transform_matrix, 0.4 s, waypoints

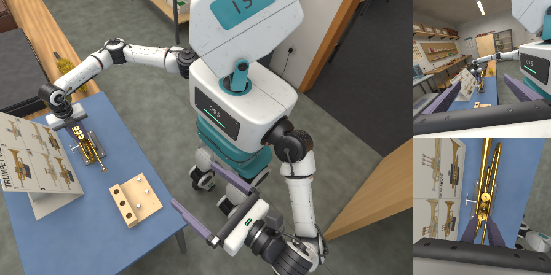R 505 -428 132, 1 0 -100, -100 10 -1, 27. L 359 157 450, 10 -99 -13, -99 -9 -6, 128. Base. Camera 508 325 995, -40 -39 -83, -74 67 4
right matrix: -0.097 -0.995 0.009 0.505 -0.995 0.097 0.001 -0.428 -0.002 -0.009 -1.000 0.132; gripper: 0.027
left matrix: -0.050 -0.994 0.098 0.359 -0.139 -0.090 -0.986 0.157 0.989 -0.063 -0.133 0.450; gripper: 0.128
base: 0.000 0.000 0.000

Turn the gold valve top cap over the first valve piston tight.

right matrix: -0.101 -0.995 0.001 0.510 -0.995 0.101 0.001 -0.436 -0.001 -0.001 -1.000 0.132; gripper: 0.026
left matrix: -0.051 -0.994 0.098 0.358 -0.139 -0.090 -0.986 0.157 0.989 -0.064 -0.133 0.450
base: 0.000 0.000 -0.001
